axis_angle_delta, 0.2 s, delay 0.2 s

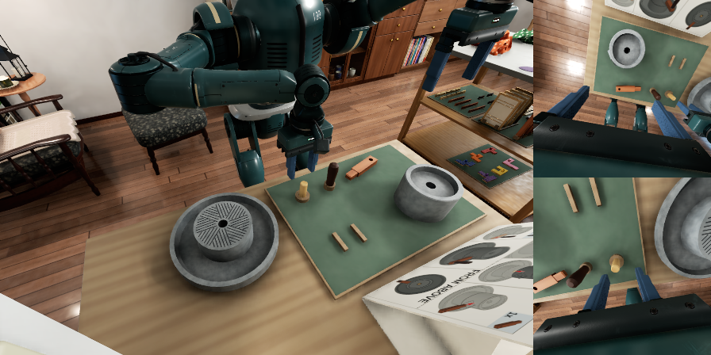R 416 -142 127, 0 1 -100, 0 -100 -1, 45. L 487 148 319, 0 0 -100, 0 -100 0, 110. Base. Camera 780 -402 535, -65 30 -70, 43 90 -2

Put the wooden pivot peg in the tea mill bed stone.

right position: -0.4 2.8 -2.5; rotation: 0.95 -0.31 0.03 0.3
left position: 0.0 0.0 0.0
base: 0.0 0.0 0.0
